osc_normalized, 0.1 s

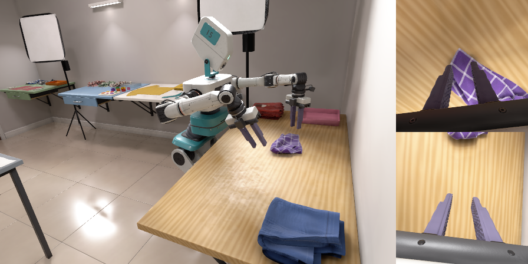R 527 -404 918, 36 34 -87, 93 -2 37, 37. L 571 40 845, 0 -1 -100, 86 -50 0, 35. Base. Camera 862 -1292 1369, -54 75 -38, 83 56 -8

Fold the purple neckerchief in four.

[0.000, 0.000, 0.000, 0.000, 0.000, 0.000, 0.42, 0.006, -0.002, -0.020, 0.000, 0.000, 0.000, 0.45, 0.000, 0.000, 0.000]
